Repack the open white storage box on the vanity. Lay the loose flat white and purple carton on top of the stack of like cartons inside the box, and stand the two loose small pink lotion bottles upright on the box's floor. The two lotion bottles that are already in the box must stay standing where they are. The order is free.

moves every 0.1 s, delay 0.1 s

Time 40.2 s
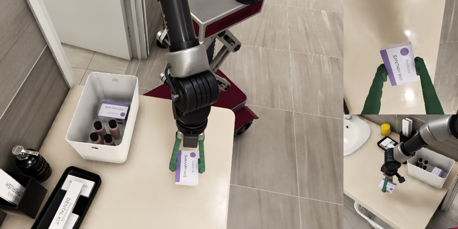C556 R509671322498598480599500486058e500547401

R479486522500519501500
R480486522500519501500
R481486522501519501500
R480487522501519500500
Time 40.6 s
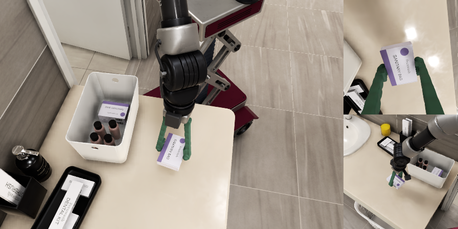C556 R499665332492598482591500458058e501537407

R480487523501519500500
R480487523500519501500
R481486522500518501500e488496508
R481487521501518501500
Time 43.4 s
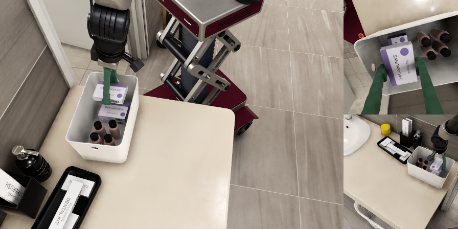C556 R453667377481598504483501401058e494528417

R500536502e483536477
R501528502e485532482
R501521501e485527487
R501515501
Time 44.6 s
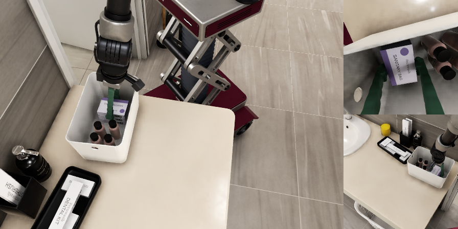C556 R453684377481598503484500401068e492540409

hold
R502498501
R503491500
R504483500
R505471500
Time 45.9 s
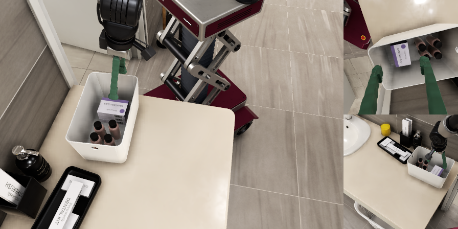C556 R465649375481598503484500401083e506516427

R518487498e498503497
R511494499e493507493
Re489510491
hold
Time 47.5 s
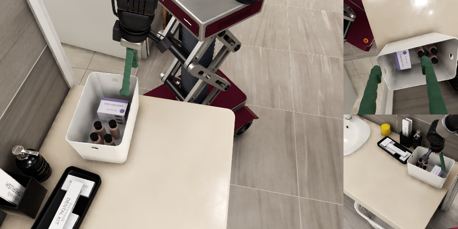C556 R471645374481598503484500401084e508514429

done
